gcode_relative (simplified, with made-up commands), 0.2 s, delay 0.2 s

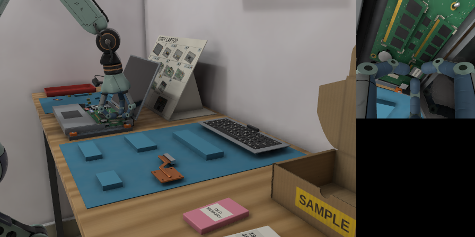R 405 -93 25, 9 0 -100, 100 1 9, 23, tips 0 -20 132, 18 9 133, -17 9 132. Base. Camera 99 -1183 345, 41 87 -28, 90 -43 -2

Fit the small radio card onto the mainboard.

G91 G1 X-0.1 Y0.0 Z-2.6 A0.0 B0.0 C0.0 S7.8
